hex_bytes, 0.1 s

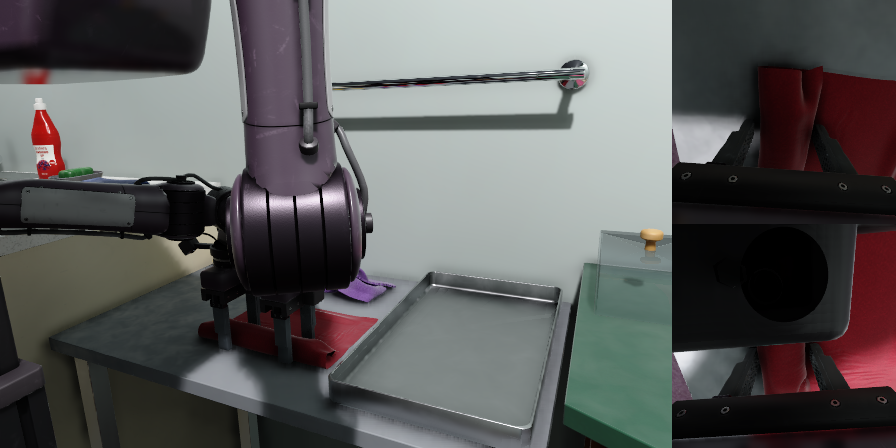R -76 370 705, 0 100 -1, 47 1 88, 56. L -175 370 758, 0 100 -1, 47 1 88, 65. Base. Camera 1104, -1 25 97, 100 4 0

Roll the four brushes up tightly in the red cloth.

7FF8067FF800800800670805808801800800800604800800800
